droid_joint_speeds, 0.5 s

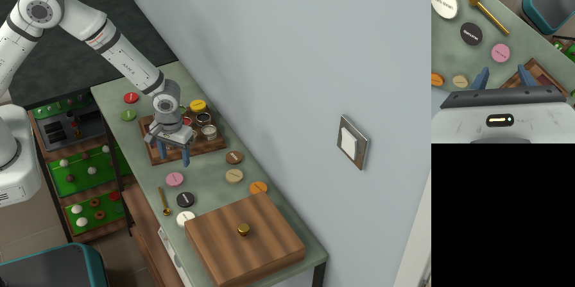R joints 19 36 109 1 34 -62, 542 -162 72, 1 0 -100, -68 73 -1, 64. Torso joints 544. Base. Camera 319 -1281 1186, 22 70 -68, 94 -33 -4

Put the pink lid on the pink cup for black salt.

[0.06, 0.08, 0.03, -0.01, -0.10, -0.05, 0.42, 0.000, 0.000, 0.000, 0.000]
